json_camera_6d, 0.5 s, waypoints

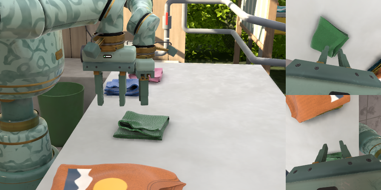R -71 11 870, 1 94 33, -99 -2 10, 39. L 2 11 1087, 0 96 28, 12 28 -95, 30. Base. Camera 1269, 0 -94 -33
{"right": {"position": [-0.071, 0.011, 0.870], "rotation": [-0.102, 0.327, -0.939, -0.995, -0.023, 0.100], "gripper": 0.039}, "left": {"position": [0.002, 0.011, 1.087], "rotation": [0.993, -0.037, 0.110, 0.116, 0.281, -0.953], "gripper": 0.030}, "base": [0.000, 0.000, 0.000]}

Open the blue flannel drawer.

{"right": {"position": [-0.071, 0.011, 0.870], "rotation": [-0.102, 0.326, -0.940, -0.995, -0.023, 0.100], "gripper": 0.039}, "left": {"position": [0.023, -0.072, 1.236], "rotation": [0.751, -0.219, 0.623, 0.659, 0.188, -0.729], "gripper": 0.030}, "base": [0.000, 0.000, 0.000]}
